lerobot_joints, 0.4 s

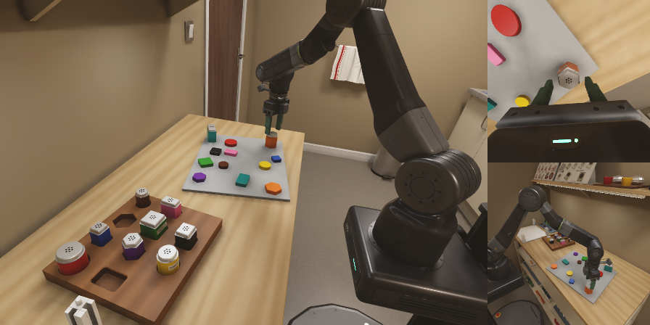R joints 45 51 67 0 62 -16, 434 -472 87, 0 0 -100, -50 -87 0, 63. Torso joints 499. Camera 384 537 497, 13 -86 -50, -98 -20 8
{"j1.pos": 45.4, "j2.pos": 51.3, "j3.pos": 67.1, "j4.pos": 0.0, "j5.pos": 61.7, "j6.pos": -15.6, "grip.pos": 57, "t1.pos": 498.6}

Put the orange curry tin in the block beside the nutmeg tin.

{"j1.pos": 45.5, "j2.pos": 53.8, "j3.pos": 67.9, "j4.pos": 0.0, "j5.pos": 58.4, "j6.pos": -15.6, "grip.pos": 57, "t1.pos": 498.7}
